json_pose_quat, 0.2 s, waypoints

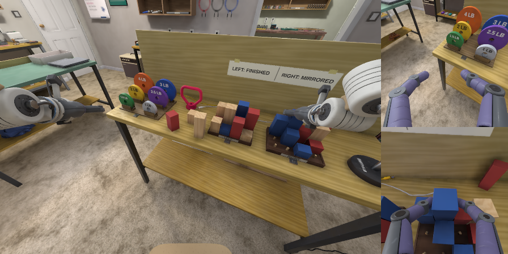R 525 -410 120, 74 -35 -57, -42 -91 0, 36, tips 0 -26 145, 0 27 146. L 503 356 158, 81 14 -57, 18 -98 1, 60, tips 0 39 146, 0 -37 147. Base. Head 0 41. Camera 119 1 422, 75 0 -66, 0 -100 0
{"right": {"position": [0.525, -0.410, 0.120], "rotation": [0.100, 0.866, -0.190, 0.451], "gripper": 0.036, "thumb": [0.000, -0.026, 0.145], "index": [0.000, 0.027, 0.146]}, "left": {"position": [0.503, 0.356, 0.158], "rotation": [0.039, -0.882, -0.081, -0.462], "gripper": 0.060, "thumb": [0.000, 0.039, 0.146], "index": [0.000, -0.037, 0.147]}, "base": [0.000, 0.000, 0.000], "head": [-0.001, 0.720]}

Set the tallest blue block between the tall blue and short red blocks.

{"right": {"position": [0.524, -0.411, 0.113], "rotation": [0.100, 0.870, -0.191, 0.443], "gripper": 0.021, "thumb": [0.000, -0.014, 0.142], "index": [0.000, 0.009, 0.141]}, "left": {"position": [0.504, 0.355, 0.158], "index": [0.000, -0.038, 0.147]}, "base": [0.000, 0.000, 0.002]}
